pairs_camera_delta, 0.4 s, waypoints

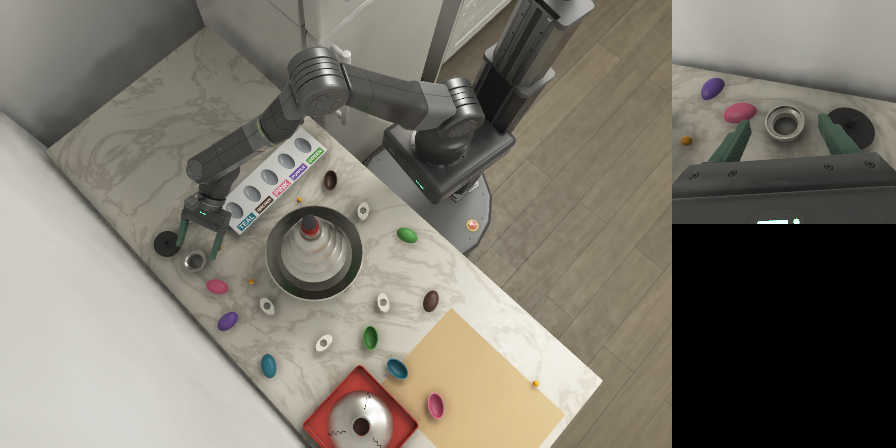R -358 63 1252, -34 89 30, -91 -39 12, 85. Camera 1266, 0 -30 -96

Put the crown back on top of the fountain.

position x=-7 y=+22 z=+14 rotation rx=+0.0 ry=-0.4 rz=+0.1 grip=-6
